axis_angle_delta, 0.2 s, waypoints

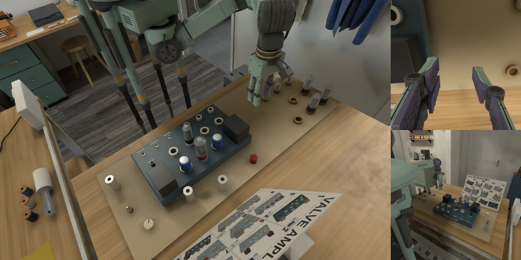R 680 13 182, 0 -1 -100, 24 97 -1, 42. Base. Camera 925 -459 655, -50 38 -77, 71 70 -12

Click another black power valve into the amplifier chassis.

position: 2.1 4.2 -0.4; rotation: 0.02 -0.02 1.00 24.0
